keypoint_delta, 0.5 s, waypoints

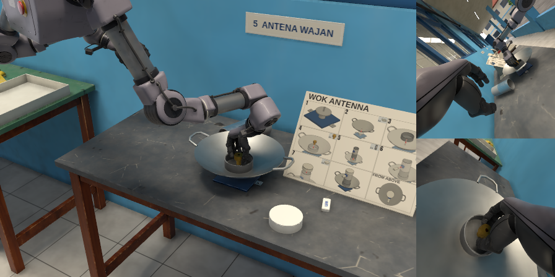R 86 776 1270, 0 100 -1, -59 0 80, 35, tips 15 21 124, 23 72 126, 5 72 126, -13 72 122, -33 73 109. L -278 573 1608, 54 84 -5, -73 50 46, 49, tips 15 -15 124, 23 -79 125, 5 -79 125, -14 -79 122, -35 -80 109. Base. Camera 1642, -1 49 87, 100 2 0

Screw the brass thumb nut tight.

R501498502524500530473498470t500500500i500500500r500500500l500501500 L500500501496502501503497497t500500500r500500500l500500500 B500500500
